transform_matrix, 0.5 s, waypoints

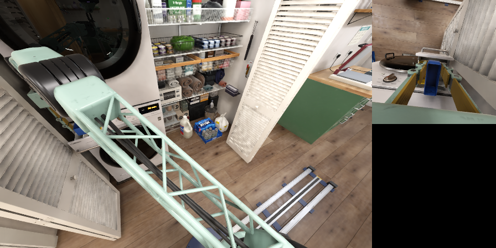R 544 928 166, -1 0 -100, -53 85 0, 50. Base. Camera 62 217 683, 73 7 -68, 9 -100 0
matrix: -0.846 -0.534 -0.005 0.544 -0.534 0.846 -0.004 0.928 0.007 -0.001 -1.000 0.166; gripper: 0.050
base: 0.000 0.000 0.000

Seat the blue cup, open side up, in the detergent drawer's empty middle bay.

matrix: -0.845 -0.533 -0.023 0.547 -0.533 0.846 -0.016 0.932 0.028 -0.001 -1.000 0.115; gripper: 0.036
